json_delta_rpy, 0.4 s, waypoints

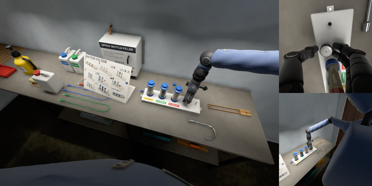R 746 -187 72, 0 0 -100, -99 17 0, 42, tips 0 -33 176, 15 31 178, -15 32 178. Base. Camera 130 14 833, 58 17 -80, 28 -96 -1

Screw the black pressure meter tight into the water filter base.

{"arm": {"position": {"x": 1.3, "y": 2.0, "z": 0.5}, "rotation": {"roll": -0.2, "pitch": 0.1, "yaw": 45.5}, "grip": 0.26, "thumb": {"thumb_x": 0.0, "thumb_y": 1.9, "thumb_z": 0.5}, "index": {"index_x": 0.0, "index_y": -1.9, "index_z": 0.0}, "middle": {"middle_x": 0.0, "middle_y": -2.4, "middle_z": 0.0}}, "base": {"forward": 0.0, "left": 0.1, "turn_left": 0.0}}
